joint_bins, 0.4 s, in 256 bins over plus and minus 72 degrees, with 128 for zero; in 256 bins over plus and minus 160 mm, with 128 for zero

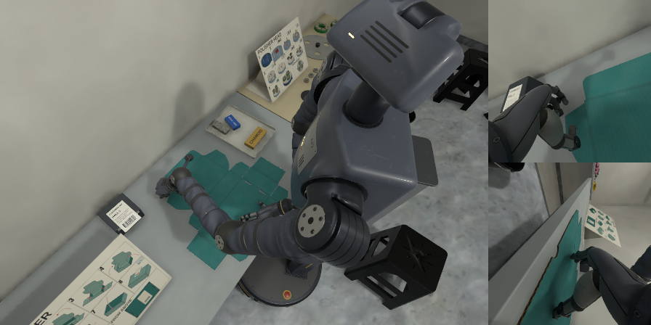R joints 6 19 -104 85 -65 -72 48, 215 -5 13, 72 -29 -63, 41 91 5, 96, tips 13 -14 122, 21 106 124, 4 106 125, -13 107 122, -28 104 102. L joints 32 -1 -51 53 3 -54 47, 564 -2 40, -14 0 -99, -99 5 14, 30, tips 16 -17 107, 15 -80 114, 6 -44 74, -10 -40 66, -21 -39 59. Torso joints 910. Base. Camera 219 408 1077, 7 -52 -85, -97 -23 6

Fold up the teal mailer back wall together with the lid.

128 128 128 128 128 128 128 238 123 127 128 128 128 128 128 128 128 128 128 128 128 128 128 129 128 125 126 129 130 130 74 129 128 128 129 129 126 128 128 128 128 128 129 127 128 129 127 128 128 128
